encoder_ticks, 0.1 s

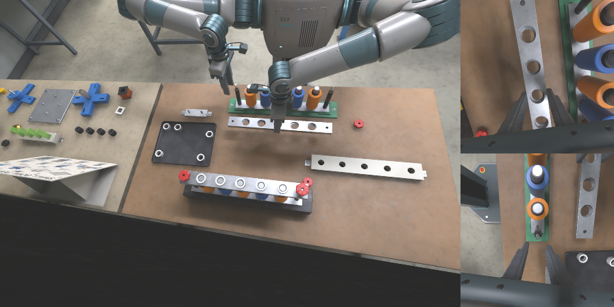R joints 137 54 -114 135 -61 83 -9, 395 -257 135, 0 1 -100, 99 -14 0, 38. L joints 123 8 -113 101 -59 69 -10, 523 -44 83, 0 0 -100, -100 0 0, 44. Torso joints 511. Base. Camera 964 -33 844, -36 -21 -91, -17 97 -16
3611,2667,749,3585,1360,2994,1950,38,3447,2138,763,3195,1372,2835,1939,44,511,0,0,2048

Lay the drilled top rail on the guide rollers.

3615,2744,693,3575,1309,3021,2009,42,3516,2156,812,3236,1433,2875,1964,34,511,0,0,2048
